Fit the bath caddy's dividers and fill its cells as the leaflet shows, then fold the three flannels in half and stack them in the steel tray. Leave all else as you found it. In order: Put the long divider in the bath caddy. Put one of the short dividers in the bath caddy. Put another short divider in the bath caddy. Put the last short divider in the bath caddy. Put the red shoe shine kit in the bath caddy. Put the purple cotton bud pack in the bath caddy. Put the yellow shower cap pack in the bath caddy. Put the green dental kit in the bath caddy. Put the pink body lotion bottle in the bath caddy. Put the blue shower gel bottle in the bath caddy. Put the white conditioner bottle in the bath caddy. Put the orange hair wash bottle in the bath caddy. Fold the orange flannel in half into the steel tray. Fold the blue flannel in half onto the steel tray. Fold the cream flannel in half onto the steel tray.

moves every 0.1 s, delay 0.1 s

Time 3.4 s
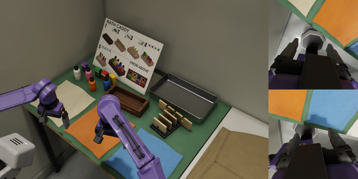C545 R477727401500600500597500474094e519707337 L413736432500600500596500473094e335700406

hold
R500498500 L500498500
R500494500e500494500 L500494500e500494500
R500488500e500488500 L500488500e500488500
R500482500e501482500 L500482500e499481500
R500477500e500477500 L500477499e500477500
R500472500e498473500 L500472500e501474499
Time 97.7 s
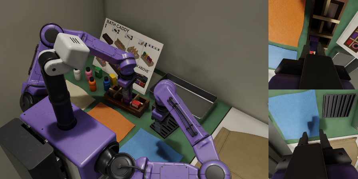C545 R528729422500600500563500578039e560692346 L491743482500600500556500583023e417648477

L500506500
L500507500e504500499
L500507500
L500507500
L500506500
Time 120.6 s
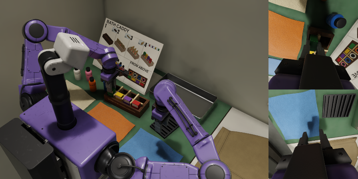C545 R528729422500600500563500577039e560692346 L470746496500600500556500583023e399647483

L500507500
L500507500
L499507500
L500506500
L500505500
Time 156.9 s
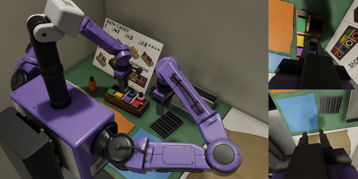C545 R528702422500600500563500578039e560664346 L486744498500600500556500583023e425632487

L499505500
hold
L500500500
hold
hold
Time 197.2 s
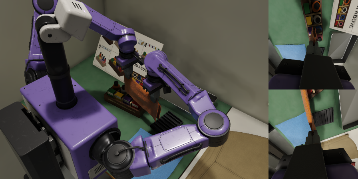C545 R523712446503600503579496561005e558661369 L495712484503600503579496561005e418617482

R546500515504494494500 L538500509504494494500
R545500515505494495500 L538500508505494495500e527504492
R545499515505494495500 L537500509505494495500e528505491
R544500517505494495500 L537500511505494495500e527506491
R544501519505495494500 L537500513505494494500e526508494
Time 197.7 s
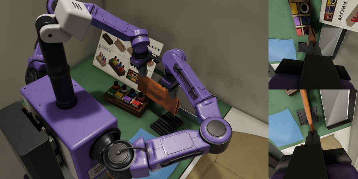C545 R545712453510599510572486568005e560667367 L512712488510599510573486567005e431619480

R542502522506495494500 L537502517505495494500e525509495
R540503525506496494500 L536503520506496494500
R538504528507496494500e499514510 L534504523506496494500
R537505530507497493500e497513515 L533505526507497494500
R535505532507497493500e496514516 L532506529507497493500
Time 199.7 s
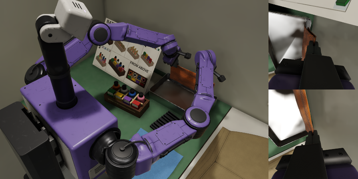C545 R592726491530589535557454568005e551682391 L555726521530588536557453568005e463648480

hold
R500500500500499499500
hold
hold
R500499500 L500500500
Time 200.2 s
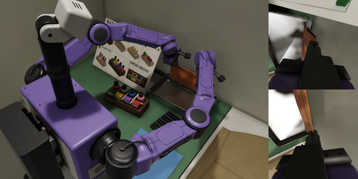C545 R592726491530588536556453568005e551683391 L555726521530588536557453568005e463648480

hold
R500501501501500500500 L500502501
R501504501 L501504501
R502508502 L501508502
R502511503 L502511503
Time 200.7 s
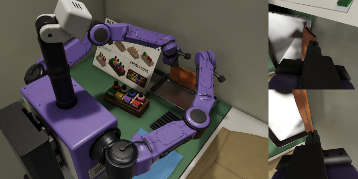C545 R592726491530588536556453568005e551683391 L556726522530588536557453568005e463648480

R502515504 L502515503
R502518503 L502518503
R501520502 L501520501
R500520500 L500520500
R498518497e501512496 L498518498500499500500
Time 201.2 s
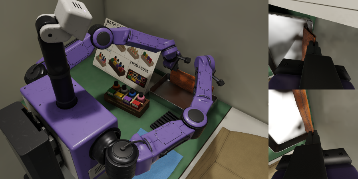C545 R593734493530588536556453568005e549685393 L556734523530588536557453568005e465653481

R496515495 L496515496
R495512493 L494512493
R494509492499500500500 L493510492499500500500
R493508491499500501500 L493508491
R493508491 L493508491499500501500
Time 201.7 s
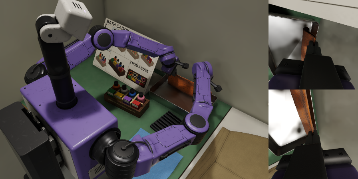C545 R591741490530588536556453568005e551689390 L554741520529589536556454569005e465655481

R493510491499500501500 L493509492499500501500
R493510492499499501500 L494510492499500501500
R494510492498500501500 L494510492499500501500
R494510492 L494509492499500501500
R493510492499500501500 L493510492498500501500
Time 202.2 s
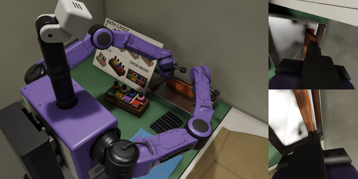C545 R588745486528590534557455569005e553691386 L551745517528590534557456569005e465653481

R494510492499500501500 L493510492
R494509492499500501500 L493510492499500501500e503499496
R494509493498500501500 L494509492499500502500
R494510492498500502500 L494509492
R494510492 L494510493498500501500
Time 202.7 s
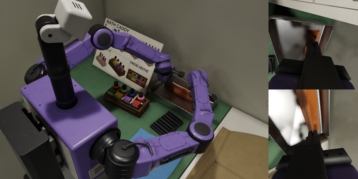C545 R585750483527591532558458570005e554692383 L548750513526591532558458570005e465653480

R493510492498499502500e501507494 L494510493498500501500
R493510492 L494510493498500501500
R494510492498500501500 L493510492498500502500
R494510492498500501500 L493510492
R494510493498500502500 L494510492498500502500
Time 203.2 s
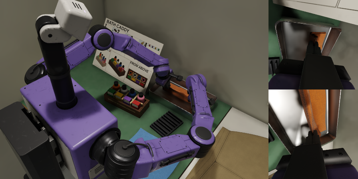C545 R582754479525592530558461571005e555694380 L545754510524592530559462571005e466653480

R494510493498500502500 L494510492498500502500
R494509493498500502500 L494509492498500502500
R494509492497500502500 L494508493498500502500
R494508492 L494508493497500502500
R494508492498500502500 L494508493
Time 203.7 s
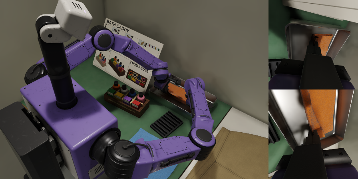C545 R579759476522594527560465572005e555695379 L543759506522594527560465572005e466654480

R495507494498500502500 L494508493498500501500
R496507494 L495507494498500501500
R496505496498500501500 L496505496
R497504497 L497504497499500501500
R498502498
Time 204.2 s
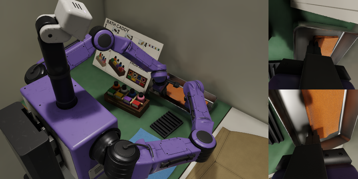C545 R577762473520595525560468573005e555696377 L540762503520595524560468573005e466655481

hold
hold
hold
R499500500 L499500499
R499500499
R498500498 L498500498
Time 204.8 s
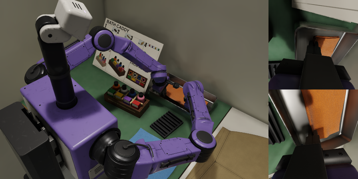C545 R577762473520595524560468573005e555696377 L540762503520595524561469573005e466655481

R498500498500500500519e500503497 L498500498500500500519
R499500498e500503498
Re500502499
L500499500
hold
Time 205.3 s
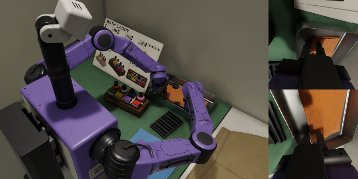C545 R576762472520595524560468573024e556697376 L539762502520595524561469573024e466655480

R500499500
L500499500
R500499500
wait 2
R499498500 L500498500
R499496500 L499496500
R499493499 L499494499
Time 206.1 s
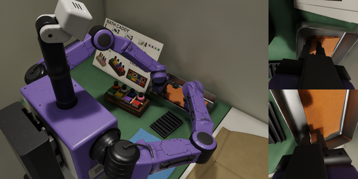C545 R576762472520595524560468573024e556697376 L540762502520595524561469573024e466654480

R499492499 L499492499
R499489499 L499489498
R499487499499500501500 L499487498
R499484498 L499484498499500501500e496489498
R498481498499500501500e502494499 L498481498
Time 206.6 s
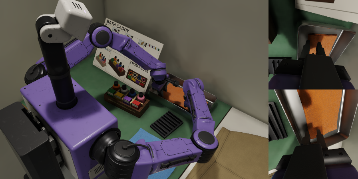C545 R576757472520595524561469573024e556695375 L539757502520595524561469573024e464651480

R498476497498500501500e502492498 L498476497498500501500
R497471497498500502500e502490499 L497472496498500502500
R497468496497500502500 L497469496497500502500
R496469496 L496469496497500502500
R497471496498501502500 L496472497498499502500
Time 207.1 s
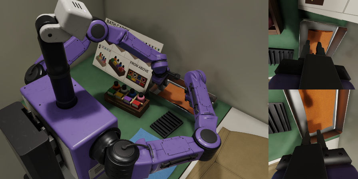C545 R574745470517596521561473574024e557690375 L538745500518596521561473574024e461644480

R498476497498501502500 L497475497498500502500
R498482498 L498482497
R499487498498500501500 L499487498499500501500
R499493499
L500497500
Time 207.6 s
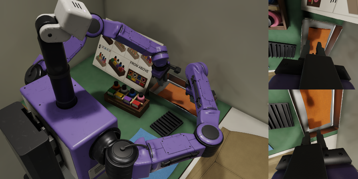C545 R573736469515597518562476574024e558684375 L537736499516597519562476575024e457639481

hold
hold
R495500494499499500503e501505494 L494500492499499501503
R489499487498497501507e503504490 L486499484498498502507
R481499478497496502500 L478498473496496502500
R476498472496495503504 L472497465495495503504e488480490
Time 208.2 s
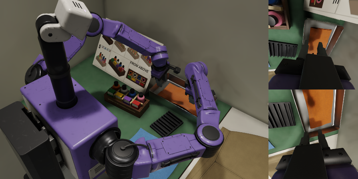C545 R572735467515597517561477576031e559685373 L535735497514597518561477576031e456637480

R473498468495494504500 L469497461494494503500
R473498468494494504505 L468498460494494504504
R473498468494494504500e504496479 L468498460494494504500
R473498469494494504504e503497482 L468498460494494504505
R473498468494494504500e503496480 L467498460494494504500
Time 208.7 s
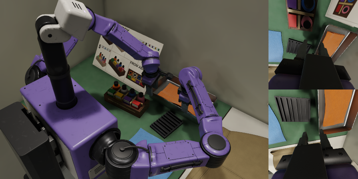C545 R560734454509599512555485582040e561683363 L521734480508599511555486582039e450629476

R473498467494494504504e502496482 L467498460495494504504e488485490
R473498468494494504500e501496483 L468498460494495504500e489485490
R474498469494494504500e501495484 L469498461494495504500e490486492
R478499474495495503500e501495486 L474499467495496503500
R484499481496497502500e500496492 L481499476497496503500
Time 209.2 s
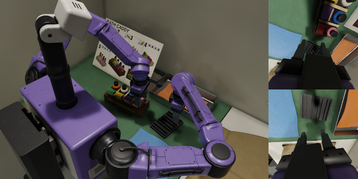C545 R548733439502600504548495588048e562681354 L506733462502600503548496588048e444622472

R491500490e500499496 L490499487498498502500
R496500496498499501503 L496499495499499501503
hold
hold
hold
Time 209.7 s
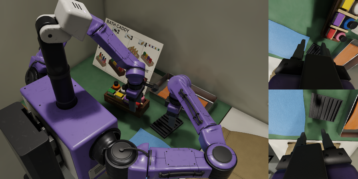C545 R543733434500600500545500589051e562680352 L501733456500600500545500589051e442620471

hold
hold
B496500495
B486500481
B472501463
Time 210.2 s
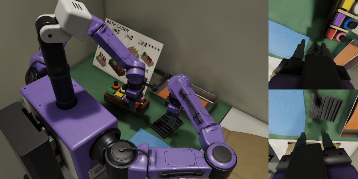C545 R543733434500600500545500589051e561680351 L501733455500600500546500589051e442620470

R498497496 L498498496 B460502447
R498497494 B454502440
R498498496501501500500 B455502442
L500500501 B462502450
R501501504 B474501465
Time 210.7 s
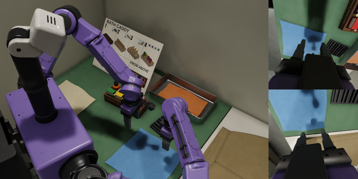C545 R533733400500600501561499580051e537680317 L496733429500600501561499579051e441620456

L502502503 B488500486
R503502504499499500500 L502502503
hold
hold
hold
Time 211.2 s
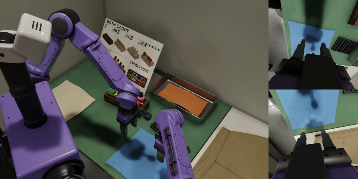C545 R530733391500600500565500576051e527680306 L494733422500600500566500575051e440620451

hold
hold
R500500501
hold
hold
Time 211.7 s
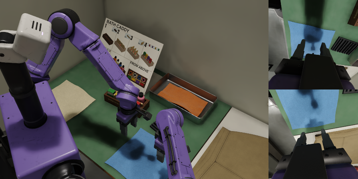C545 R529733391500600500565500576051e527680307 L493733422500600500566500575051e440620451

hold
hold
R500508500 L500508500
R500518499 L500518499
R500530498 L500530498
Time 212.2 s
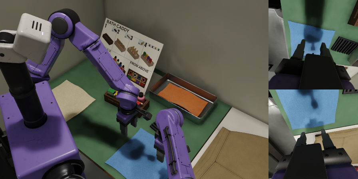C545 R529734391500600500565500576051e527680307 L493734422500600500566500575051e440620451

R500537497 L500537497
R499542497e497522498 L500541497e525518489
R499542497500501500500e497523498 L499541498e524520487
R499538497e497519499 L499538498
R499533498e497516499 L499534498
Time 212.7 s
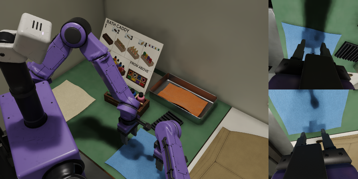C545 R529750390500600500566500576051e526688306 L493750421500600500566500575051e450628447

R499528499 L500528499e516519500
R500524500 L500523500
R500518500 L500518501
R500512500 L500512501
R500506500 L499507500
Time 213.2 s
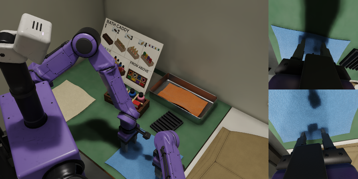C545 R529763389500600500566500575051e525694307 L493763421500600500566500575051e458636445

hold
L500500500
hold
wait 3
R500501500 L499501500
R500503500 L499502500
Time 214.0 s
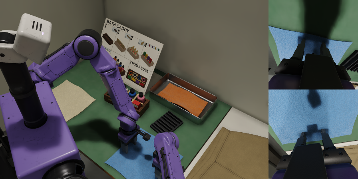C545 R529765389500600500566500575051e525695307 L493765420500600500566500575051e459637445

R499504500 L500503500
R499503500 L500503500
R499503500500500500497 L500503500500500500497
R499503500500500500496 L500503500500500500496
hold
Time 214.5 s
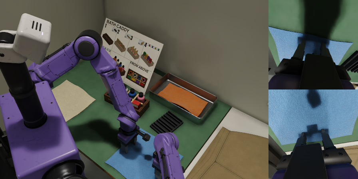C545 R529766389500600500566500575050e525695307 L493766420500600500566500575049e459638444

R500503500
hold
hold
R500503500500500501494 L500503500500500500494
hold
hold
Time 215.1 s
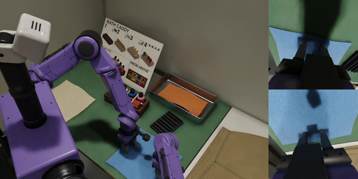C545 R529766389500600500566500575042e525695307 L493766420500600500566500575043e459638444

hold
R500503500500500500493 L500502500500500500493
hold
hold
L501503501
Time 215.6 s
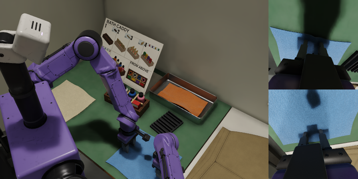C545 R529766389500600500566500575037e525695307 L493766420500600500566500575037e459638444

R500502500500500500493 L501503501500500500493
R500503500
hold
hold
R500503500500500501493 L500503500500500500493
hold
